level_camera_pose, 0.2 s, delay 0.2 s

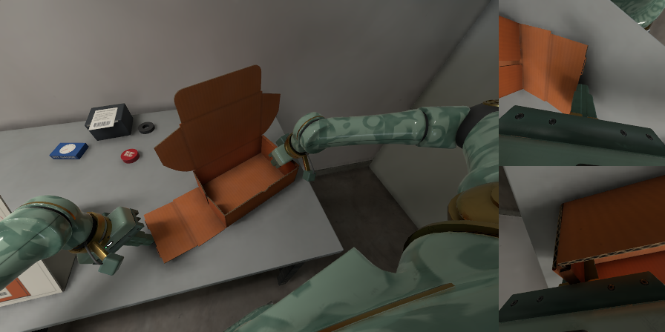R 89 476 411, -28 89 37, -80 0 -59, 9. L -247 475 158, 30 93 22, -74 37 -57, 0. Base. Camera 502, 0 77 63, 100 0 0
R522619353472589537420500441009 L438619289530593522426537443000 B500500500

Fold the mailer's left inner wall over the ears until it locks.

R522621352472589536420499441006 L441616291551577537439563453000
